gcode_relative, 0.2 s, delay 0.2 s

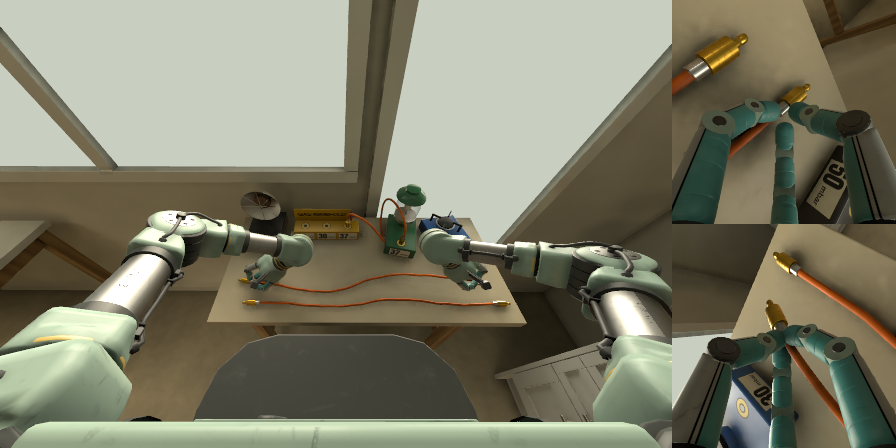R 438 -424 895, -2 -71 -71, 2 71 -71, 1, tips 0 -7 145, 9 3 147, -9 3 147. L 464 268 850, 1 71 -71, 0 71 71, 10, tips 0 13 146, 12 -6 146, -12 -6 145. Base. Head 0 48. Camera 106 -1 1523, 67 0 -75, 0 -100 0

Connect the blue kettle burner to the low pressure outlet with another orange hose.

T1 G91 G1 X0.0 Y0.0 Z0.0 A0.0 B0.0 C0.0 S8.9
T2 G91 G1 X0.0 Y0.0 Z0.0 A0.0 B0.0 C0.0 S27.5
T2 M100 (thumb) 0.0 -1.3 0.4
T2 M100 (index) -1.0 0.7 0.1
T2 M100 (middle) 1.8 0.6 -0.1
